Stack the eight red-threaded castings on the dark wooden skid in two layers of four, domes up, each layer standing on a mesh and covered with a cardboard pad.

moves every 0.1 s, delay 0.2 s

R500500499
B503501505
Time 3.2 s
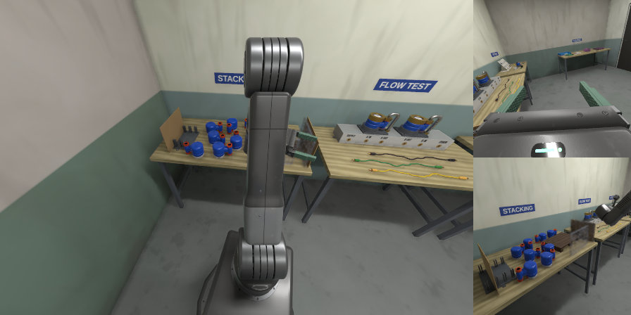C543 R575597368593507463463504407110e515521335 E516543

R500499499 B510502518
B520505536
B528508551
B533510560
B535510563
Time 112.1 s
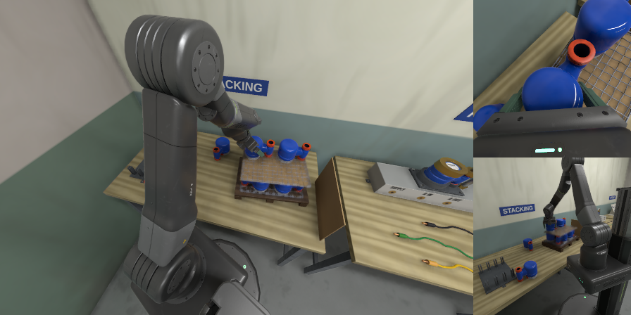C549 R523642389547583530553501415100e478521313 E447549

R487466492
R481468490500497500500
R474476488500493499505
R466490487501488499500
R459502486502484499500
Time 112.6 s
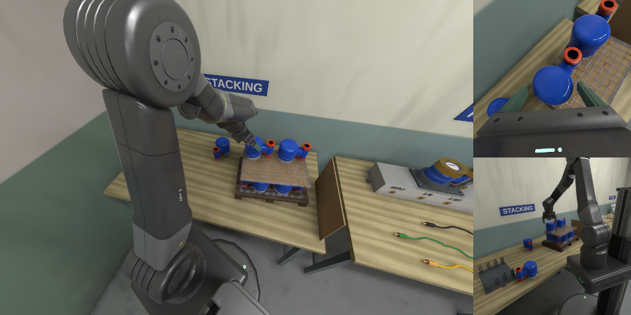C549 R516627385547583531554501416100e471514301 E447549

R456509485502482498500
R455512485502481498500
R455514485503481499500
R455514485503481499500
R455514485502481499500
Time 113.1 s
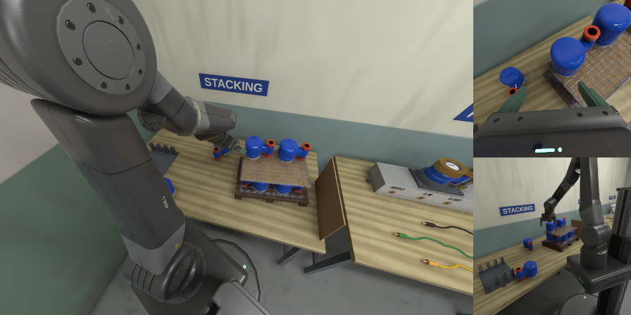C549 R495628378538580546577501436105e463510290 E447549

R455514485502481499500
R455515484502481499500
R455515484502481499500
R455515484502481500500
R455515483502481500500
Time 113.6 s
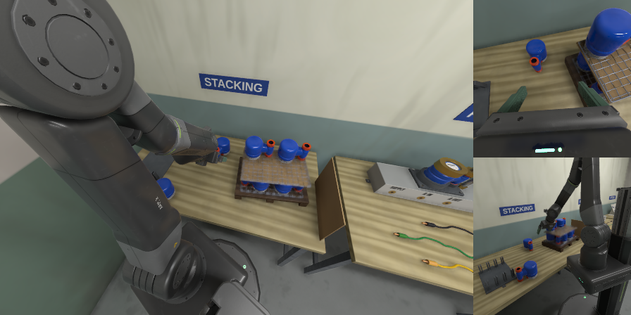C549 R471636370520577560594501467105e459509288 E447549

R455514483502481500500
R456514483502481500500
R457513483502481501500
R458513483502480501500
R459512482502480500500
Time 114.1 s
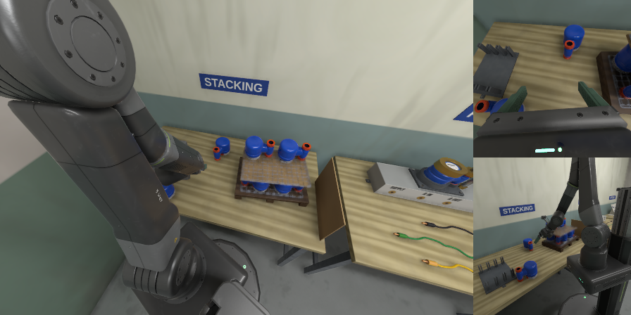C549 R447643361498574567600500503105e457510293 E447549

R460512482502481501500
R460513482501481501500
R461514484501481501500
R466515487501483501500
R473515491501487501500
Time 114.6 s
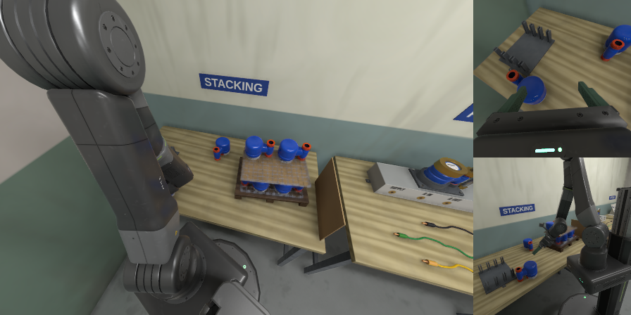C549 R425649351473572564592500538105e454515306 E447549

R482513495501492501500
R490511498500496500500
R495507499500498500500
R498503500
hold
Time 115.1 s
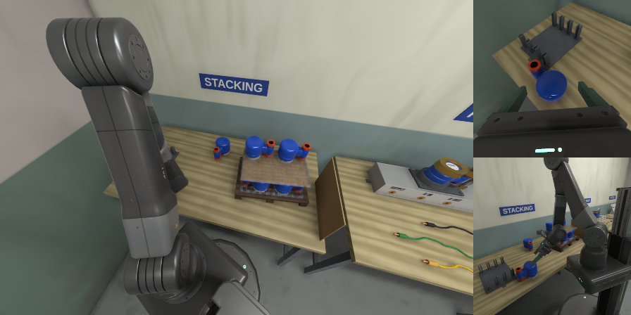C549 R412656346460571558583500556105e448523322 E447549

hold
hold
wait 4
R498509503500499500500
R495519507
R493527511
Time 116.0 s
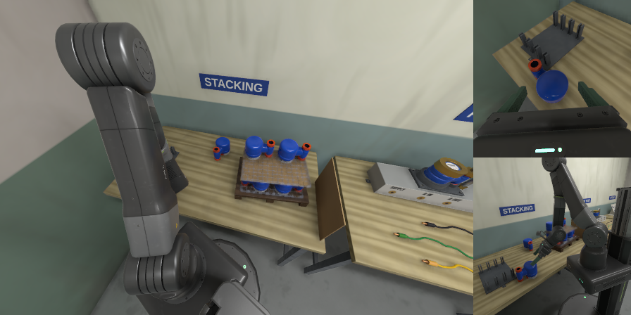C549 R412658347460571558582500557105e448524324 E447549

R491530512
R491530512
R492526511
R494520508
R495513505500499500460
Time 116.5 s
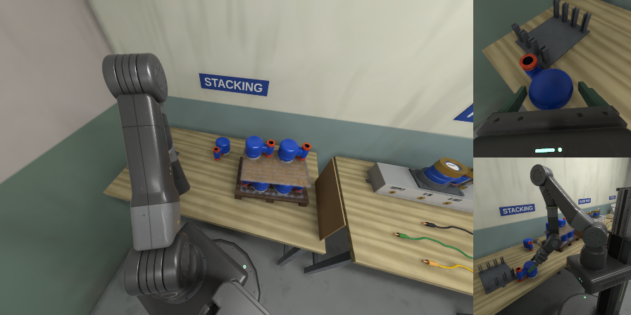C549 R408672353459571557582500558105e443541344 E447549

R496507503500500500460
R498503501500500500460
hold
hold
R501499500500501500460
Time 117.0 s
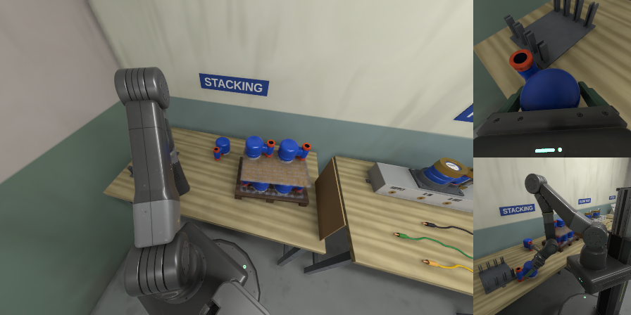C549 R405679356459571557581500558105e440549350 E447549

R500499500500500500490
R500499500500500500490
R500499500500500500490
hold
hold
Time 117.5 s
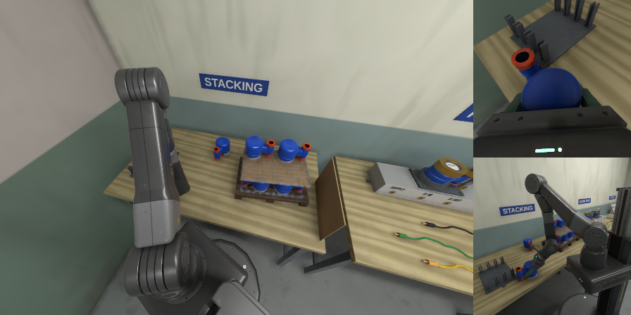C549 R405679356459571557581500559087e440549351 E447549

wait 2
R501494499
R501486499
R500474499
R500465498
R501456497
R503453497
R513459498502500501500
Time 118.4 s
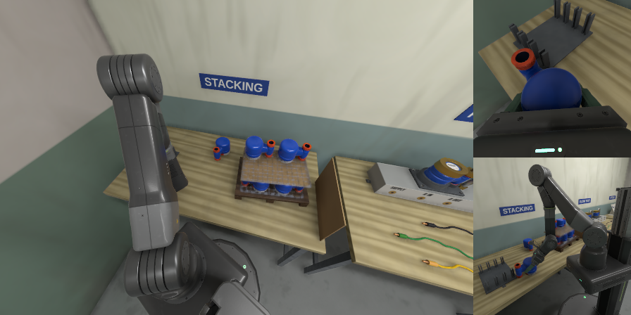C549 R405670356459572557581500559087e441537340 E447549

R525469500502499501500
R538478500502499501500
R547483500502498501500
R552486500501498501500
R553487501501498500500
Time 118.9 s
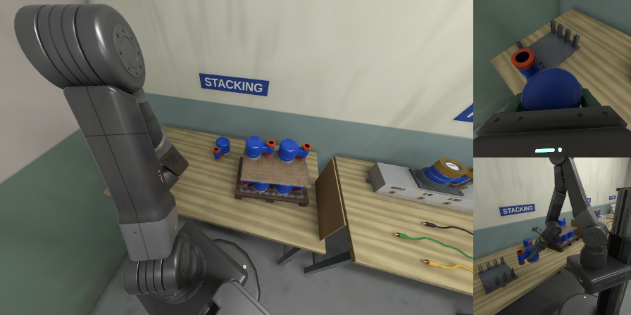C549 R416652356458570557580499560087e451518313 E447549

R553487501501498500500
R553487500501498500500
R553486500501497500500
R553485500501497500500
R553485500500498500500
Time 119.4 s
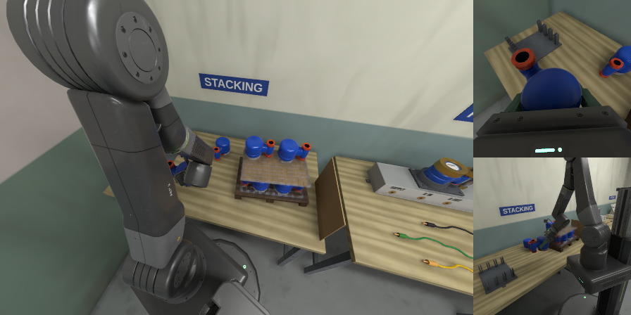C549 R444646356455569556577499564087e464513301 E447549

R552485501500498501500
R552484501500497501500
R552484500499497500500
R552485500499497500500
R552486500500497500500
